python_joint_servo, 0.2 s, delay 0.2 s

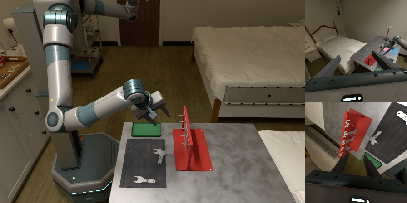R joints -4 45 33 108 -106 96 80, 482 -537 213, 45 37 -82, -87 -4 -49, 61. L joints 66 31 -28 133 -110 79 29, 555 32 609, 51 -78 -35, -83 -56 4, 128. Torso joints 850. Camera 332 -1286 833, 12 81 -57, 99 -15 0
right.servo_j([-0.077, 0.777, 0.579, 1.884, -1.855, 1.679, 1.397])
right.gripper.move(0.061)
left.servo_j([1.156, 0.546, -0.481, 2.322, -1.913, 1.387, 0.510])
left.gripper.move(0.128)
torso.move(0.850)

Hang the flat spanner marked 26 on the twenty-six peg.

right.servo_j([0.064, 0.736, 0.321, 1.559, -2.032, 1.712, 1.718])
right.gripper.move(0.055)
